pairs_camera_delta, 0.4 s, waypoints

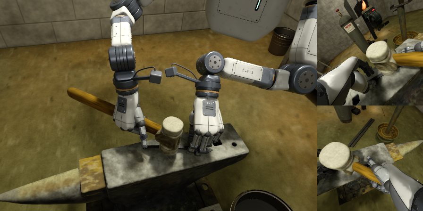R -37 69 668, 44 47 77, -44 86 -27, 0, tips 65 97 78, 21 32 76, 5 29 63, -12 29 56, -27 33 62. L 91 108 624, -18 78 59, -8 -61 78, 18, tips 15 -30 124, 24 -63 125, 6 -63 126, -10 -41 64, -21 -40 59. Camera 539, 6 -70 -71

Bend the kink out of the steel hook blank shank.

R: position x=+0 y=-1 z=-1 rotation rx=-0.4 ry=+0.0 rz=+0.0 thumb thumb_x=+0 thumb_y=-1 thumb_z=+1 index index_x=+1 index_y=-1 index_z=-9 middle middle_x=+1 middle_y=+4 middle_z=-6 ring ring_x=+0 ring_y=+3 ring_z=-5 little little_x=+0 little_y=+1 little_z=-3 | L: position x=+4 y=+5 z=+5 grip=+1 thumb thumb_x=+0 thumb_y=+1 thumb_z=+0 index index_x=+0 index_y=+0 index_z=+0 middle middle_x=+0 middle_y=+0 middle_z=+0 ring ring_x=+0 ring_y=+1 ring_z=+2 little little_x=+0 little_y=+0 little_z=+0
